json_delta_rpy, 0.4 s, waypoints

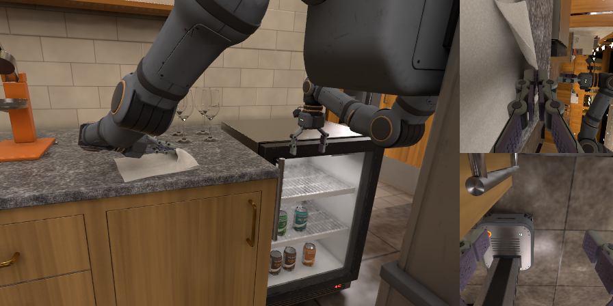R 532 -216 875, 0 0 -100, 0 -100 0, 106. L 604 251 905, 33 -90 -29, 5 -29 96, 2. Camera -249 369 1159, 89 -34 -30, -34 -94 3

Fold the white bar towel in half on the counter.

{"right": {"position": {"x": -0.4, "y": 0.1, "z": 0.2}}, "left": {"position": {"x": -10.0, "y": 47.9, "z": -1.0}, "rotation": {"roll": 3.6, "pitch": 0.9, "yaw": 0.0}, "grip": 0.00}}
